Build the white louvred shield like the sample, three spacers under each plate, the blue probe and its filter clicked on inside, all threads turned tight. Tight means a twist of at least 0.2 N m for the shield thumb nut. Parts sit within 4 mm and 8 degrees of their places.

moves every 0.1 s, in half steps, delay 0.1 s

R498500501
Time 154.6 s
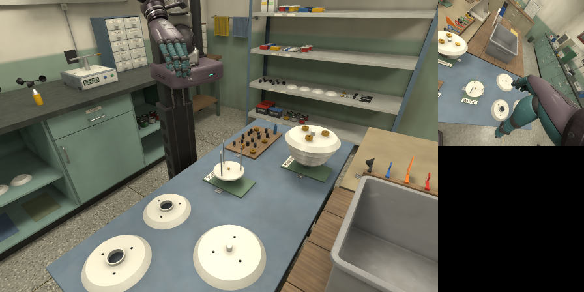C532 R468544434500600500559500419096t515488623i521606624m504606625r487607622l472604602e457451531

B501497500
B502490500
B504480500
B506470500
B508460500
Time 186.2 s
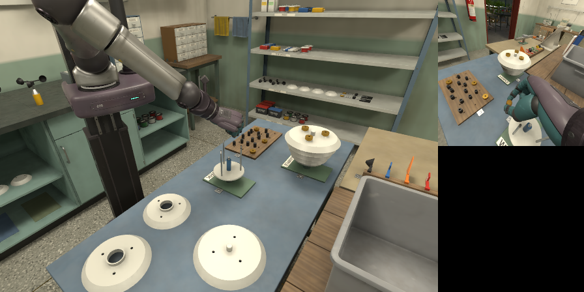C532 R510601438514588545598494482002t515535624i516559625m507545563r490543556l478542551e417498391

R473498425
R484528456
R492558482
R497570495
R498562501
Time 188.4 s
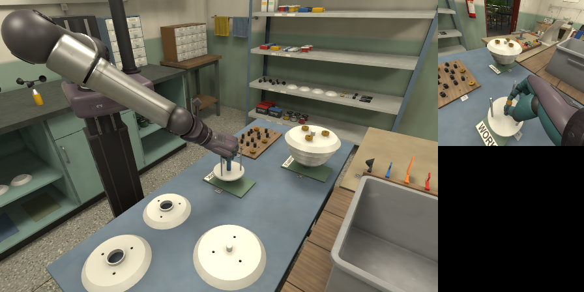C532 R505614423512588546598495484002t515535624i516559625m507545563r490543556l478542551e406515382

R498500501
hold
hold
Rt500507498i501494498
Rt499500500i500499500
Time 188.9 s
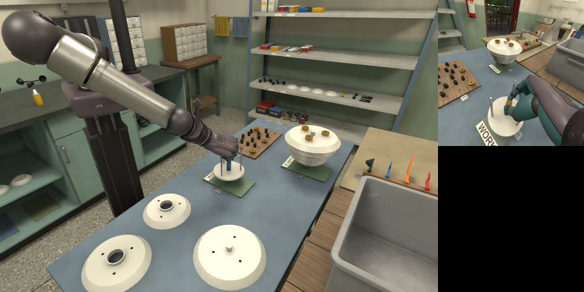C532 R505615423512588546598495484002t515535624i516559625m507545563r490543556l478542551e406515382

Rt500498500i500502500
Rt501497500i500503500
hold
Rt500499500
R498492501t500496500i500501500m500501503r500499502l500499501
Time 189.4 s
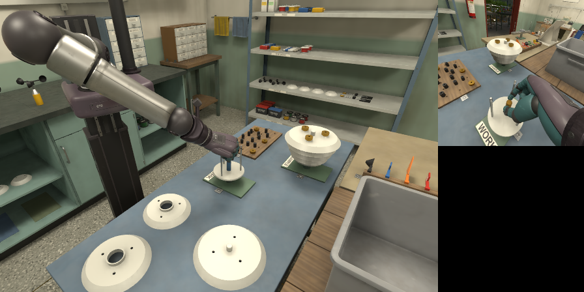C532 R505615423512588546598495484007t516532625i516563625m507545563r490543556l478542551e406515382

R498480501i499502500m500500505r500498506l501498505
R498472501500498500500m500497506r500498504l500499504
R497470502498496501500m500499506r500497504l500499503
R496476500494492501500m500501504r500498504l501498503
R494484501488486502500m499501504
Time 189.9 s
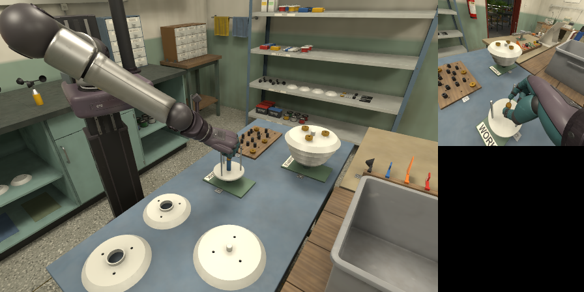C532 R505611423512588545599495485011t515528624i515565625m507543570r490540561l478540555e406512382

R494490501481476504500l501499502
R491494501478470506500m500500502r500501502l500500501
R488496500475464505500m500500501l500501501
R488498502474462503500
R488498502473464502500l500501501
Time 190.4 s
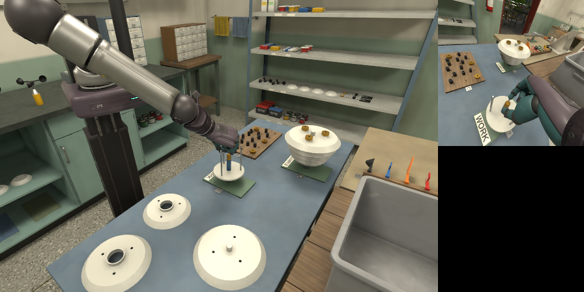C532 R503609423500595532600497508011t515528624i515565625m506544574r490540565l479539558e410505386

R489498502475466501500r500500501
R489500502479472500500
R491502501486480499500
R494506501492488498500
R494510501
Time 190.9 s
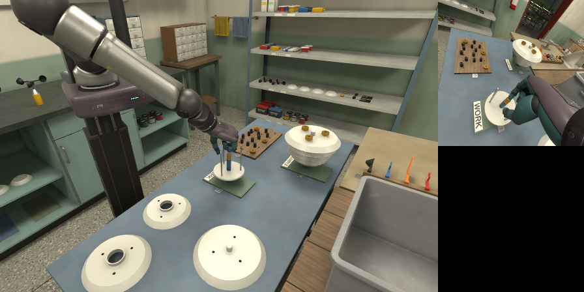C532 R501610422495598518596500526011t515528624i515565625m506544574r490540566l478539559e412502388

R495514503
R497516502
R496518500
R496522500i500502501
R494524501499500503500
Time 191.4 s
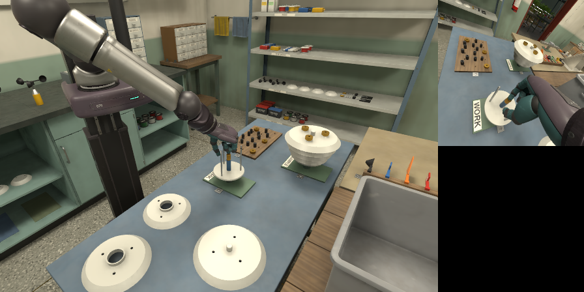C532 R501611422497598517596498527010t515528624i515563624m506544574r490540566l478539559e412504387

Ri499505502
hold
Ri498508503
R491522501i498509503
Ri498510503
R491524501i498511503
R491528501i498512503
R491530501i498513503
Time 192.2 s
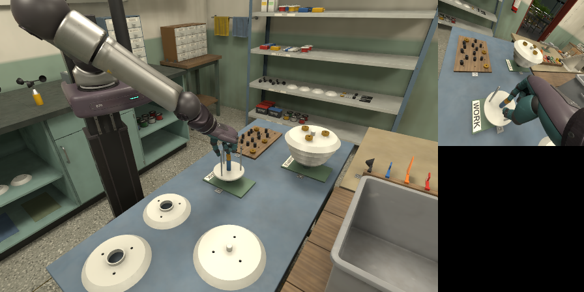C532 R501611422498599517596498527009t515528625i516561624m506544574r490540566l478539559e412504387

Ri497513503
Ri497514503
R492532502i497515503
Ri497515503
Ri497516503
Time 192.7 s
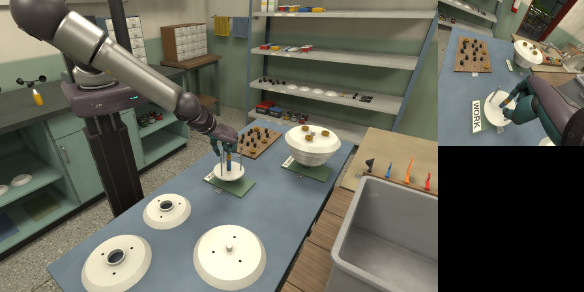C532 R501611422498599517596497527010t515528625i516562625m506544574r490540566l478539559e412505386

hold
R493528500i497517502
R493520500
R493512500i497517502
R493504500i497517502
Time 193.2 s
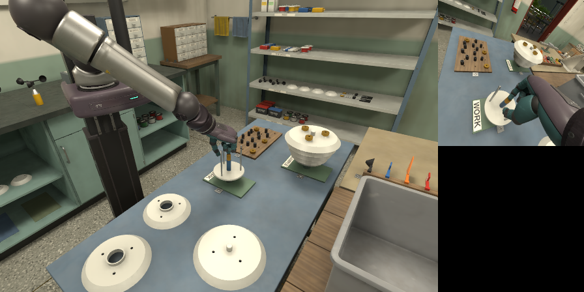C532 R501611422498599517596497528011t515528624i515565625m506544574r490540566l478539559e412504386

R494496501
R497490502i498512501
R499486503
Ri501492499
Ri502487499
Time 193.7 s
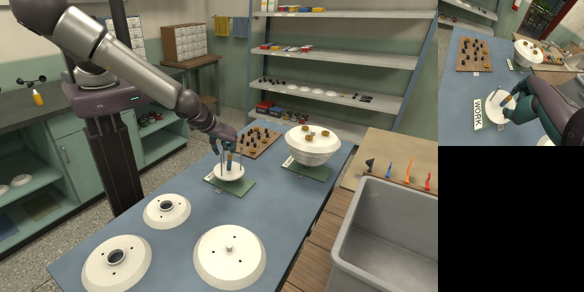C532 R501610422496598517596500527018t515528624i513579627m506544574r490540566l478539559e411502387

Ri502488499
hold
Ri500497499
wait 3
R503500501
R510502501
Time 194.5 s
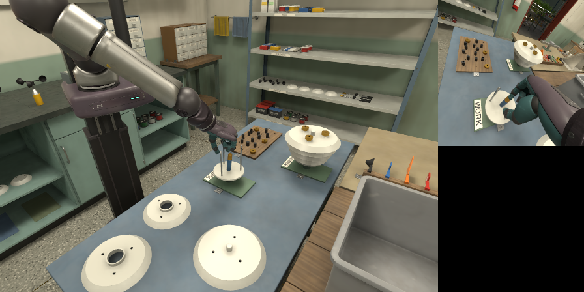C532 R500609422495598517596500527011t515528625i515565625m506544574r490540566l478539559e412501388

R510506501
R507510500
R498512501
R494510501
R489506502
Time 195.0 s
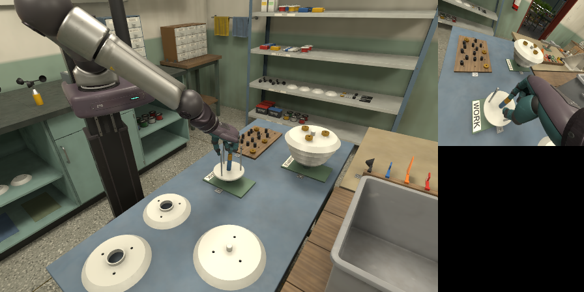C532 R502611422495598517596500527011t515528625i515565625m506544574r490540566l478539559e413503388

R489504502
R491500501
R494496501
R496490500
R497486502i500501501
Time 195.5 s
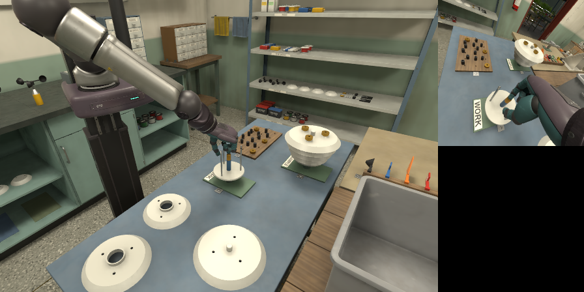C532 R501611422495598517596500527011t515528625i515565625m506544574r490540566l478539559e412502388

R498486501
Ri500499500
Ri500499499
hold
hold
hold
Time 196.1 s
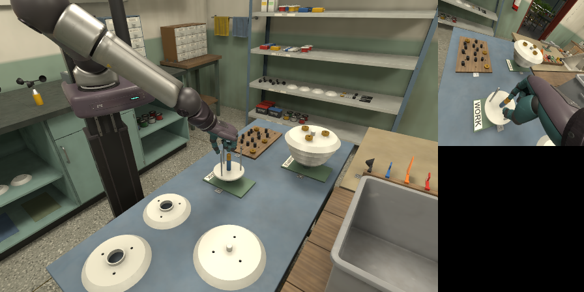C532 R501609422495598517596500527011t515528625i515565625m506544574r490540566l478539559e412501388

hold
R496490500
R496480500
R498462501
R498452501
R498452501
R497462502
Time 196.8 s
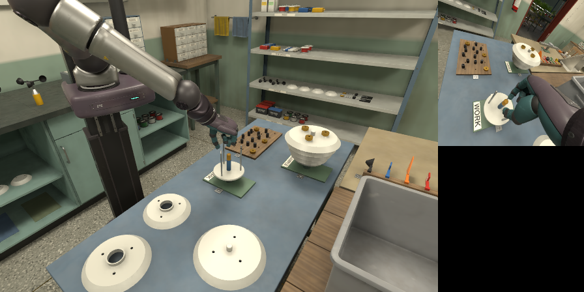C532 R501603422495598517596500527011t516528625i515565625m506544574r490540566l478539559e410498389

R497478502
hold
hold
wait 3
Rt499496501i500506502m500500505
Rt499484502i500520503m499502521
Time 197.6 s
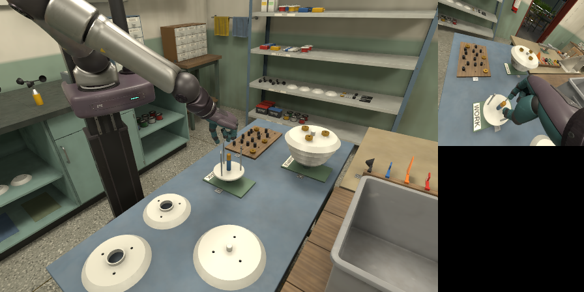C532 R501599422495598517596500527011t515528625i515565625m506544574r490540566l478539559e409495390

Rt499470501i502530501m498523542
Rt500467497i506530497m500555543
Rt501476496i506521496m500552526
Ri506510497m502538507
Rm501516500
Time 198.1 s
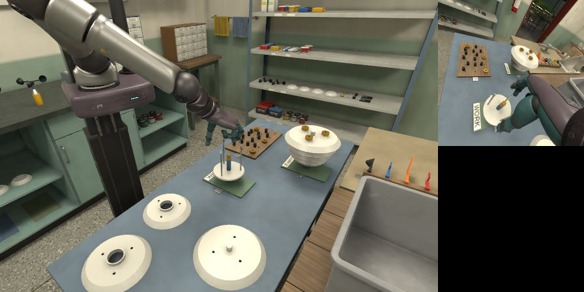C532 R501599422495598517596500527087t515493624i520600626m505590625r490540566l478539559e409495390

hold
hold
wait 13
R500488504t500504501i501500500m500497500
R503480514500498500500t500517501i500490500m500488500
R517478541497490499500m500488500
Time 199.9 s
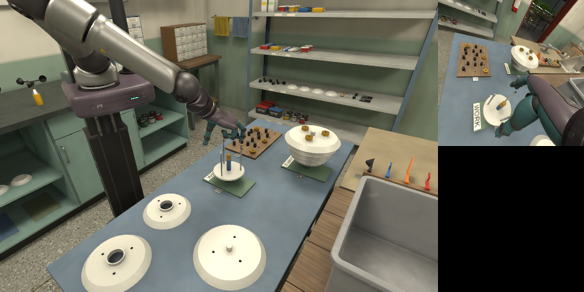C532 R501599422495598517596500527096t515489623i524601626m506605625r490540566l478539559e408495390

R529486571495484499500t500513500i500492499m500488500
R541502599492476498500t500513500i500492499m500488500
R547518614491474496500t499515500i500490500m500488500
R550532619491472496500t500514500i500489500m500488500
R550542619493474495500t500510500i500488500m500488500
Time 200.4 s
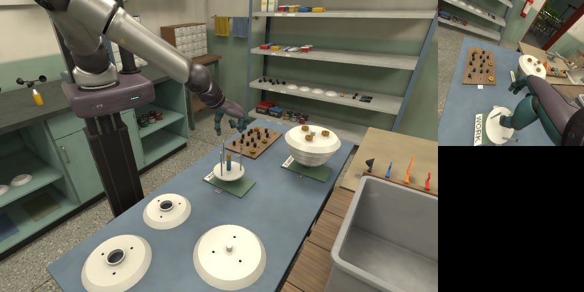C532 R508598439495599512591500540052t515516624i523583626m506583625r490540566l478539559e424492398

R549548617492474493500t500509500i500488500m500488500
R548554616492474493500t500508500i500488500m500488500
R546558612492474493500t500500499i500498500m500499500
R544566609493474495500t501506499i500496499m500497499r500500498l501500499
R541572603494476494500t500499500i500498500m500499500r500500499l501500500
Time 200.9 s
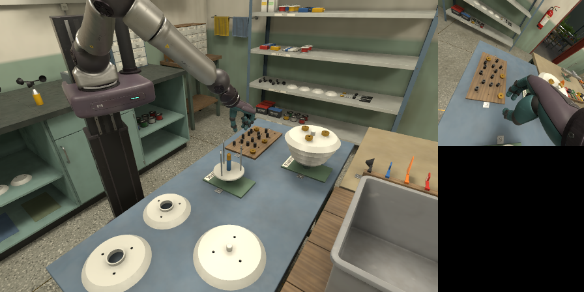C532 R520610463496600505582500557028t515526624i524569626m506569625r490540566l478539559e447499410

R538578598494478494500t500505499i500495499m500495499
R533582585494480494500t500508498i499494499m500494499r500500497l500500498
R525582568495484496500t500499500i500499500m501500500r500500501l500500501
R515568542t500502500i500499500m500499500r500501500l499500500
R506550519t500497501i501502500m500501500r500500502l500500502
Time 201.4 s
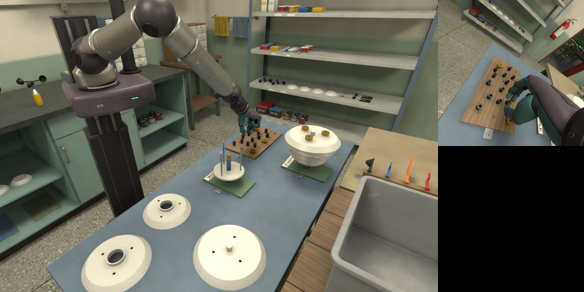C532 R527625480499600501573500569015t515533623i523563625m506564624r490540564l479539558e461510421

R501526506t500504500i500498500m500497500r500500499l500500499
R498510501499500498500t500499500i500501500m500500501r500500501l501500501
Rt500504499i500497499m500498499r500500499l500500499
Rt500497501i500501500m500501500r500500501l500500501
Ri500501501
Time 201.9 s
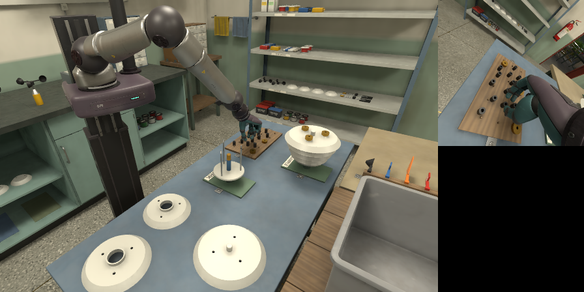C532 R528632483500600500572500570014t515533623i524562624m506563624r490540565l479539559e464515423

Rm500501501
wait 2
R496508500
R496518500502500499500t500505500i500495500m500495500
R496528500
R498526501i500494500m500495500
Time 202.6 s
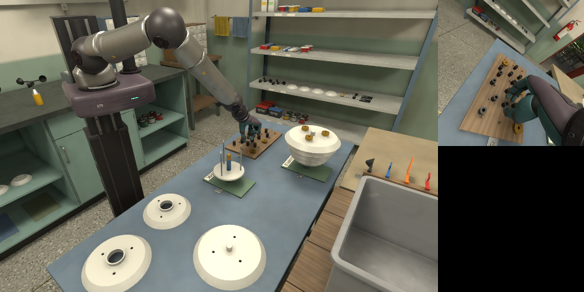C532 R528634483500600500572500570014t515532624i524562626m506561625r490540566l478539560e465516423

R497518502t500504500i500495500m500496500
Rt500501500i500499500m500499500
R496502500t500506498i499498499m500498499r500500498l501500498
Rt500508497i499498498m500497498r500500497
Rl501500497
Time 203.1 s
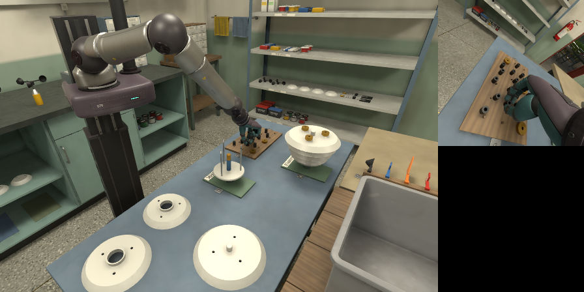C532 R528637483500600501572499570007t515536624i523557625m506558625r490540565l479539559e465519423

Rt500507498i500496499m500495498r500500497
R498492501r500500497l501500497
R498480501r500500497
R495458496499502498500t501508498r500500497l500500498
R491430484499506498500r500500497l500500498
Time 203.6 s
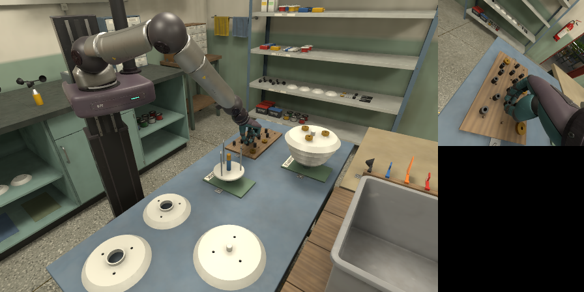C532 R528636483500600501572499570006t515536624i524556625m506558625r491540560l480539555e465519422

R481410463499514498500
R471402438500524500500t501506498r499501498l500501498
R461406416502532499500
R454414404502538499500
R451424394502540499500t501509497r500502499l500501499
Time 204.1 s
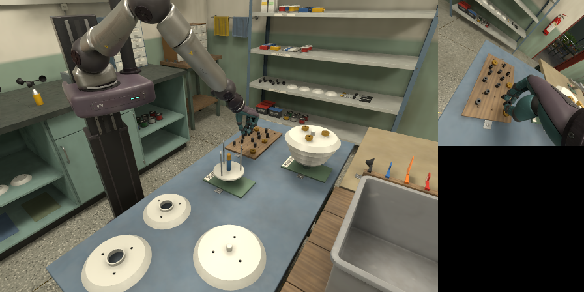C532 R522616470501600501583498556006t515536624i524556625m506557625r490541557l479540552e454496420

R450430393500542500500t501510497i499496499
R448436389500544500500m499495498l500501499
R447440387500544500500t501510497i499495498r500501499
R446444386500546500500t501508498i499496498m500495498
R446450381499546498500t500506498m500496498
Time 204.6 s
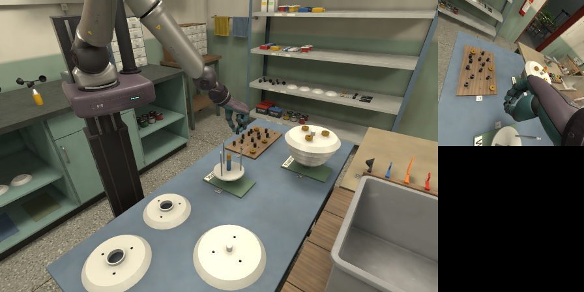C532 R513603449502600501595498531005t516537624i524556625m506557625r490543556l478542551e440482419

R446456381499546498500i499497499
R446462381501546497500m500496499
R446474386500544500500t501507498
R449490395500542500500
R460508419499532498500
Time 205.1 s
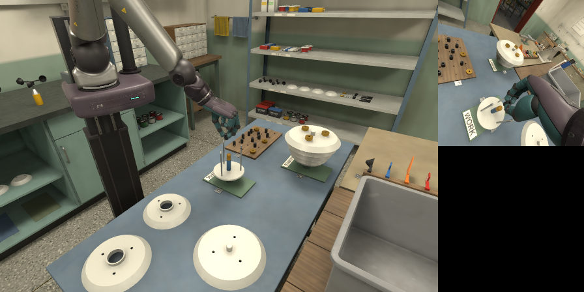C532 R501595422503600500600497494005t515536624i524557625m506557625r490543556l478542551e424470419

R476522449499520498500
R487524477
R494516494
hold
hold
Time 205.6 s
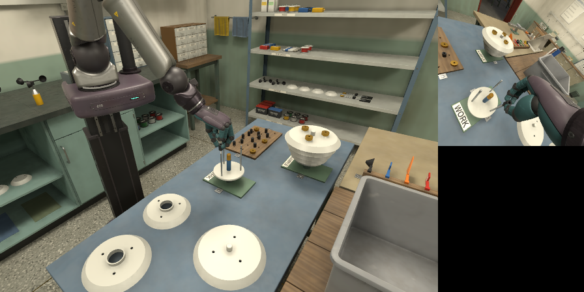C532 R498599415504600500599496485005t515536624i524556625m506557625r490543556l478542551e424472418

hold
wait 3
R497498499497502499500
R500500500495500499500
R498504501
R498510501
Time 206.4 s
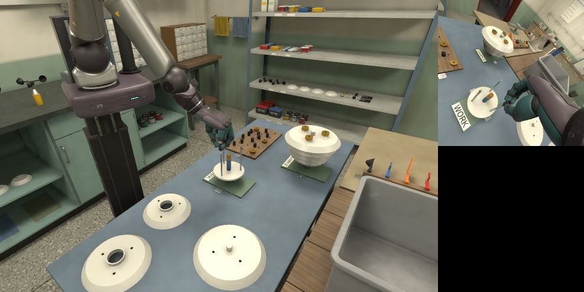C532 R498599415504600498599496485005t515536624i524556625m506557625r490543556l478542551e425471419

R497518499
R497526499
R498544501
R498562501499500503500
R498574501498500513500
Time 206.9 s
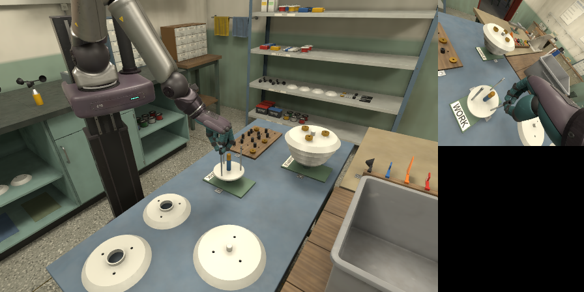C532 R499604415505600497599495486005t515536624i524556625m506557625r490543556l478542551e429474418

R502578499499500522500
R504576502499500531500
R504572502498500533500
R503556501497500527500t501508498m500495497
R500538500498500520500t501509497m500494497
